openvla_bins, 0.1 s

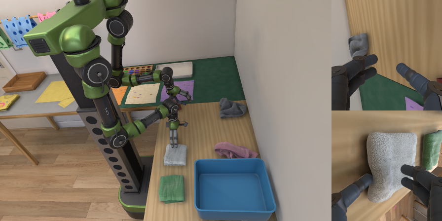R 56 198 1306, 7 100 1, -18 2 -98, 45, tips 0 -32 146, 12 31 146, -12 31 147. L 139 -59 1465, 77 58 25, -56 45 70, 30, tips 0 24 146, 12 -23 147, -12 -24 147. Base. Camera 1062, -17 -73 -66

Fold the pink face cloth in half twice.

128 123 131 128 128 128 93 128 128 128 128 128 128 128 128 128 128 128 128 128 128 128 62 128 128 128 128 128 128 128 128 128 128 128 128
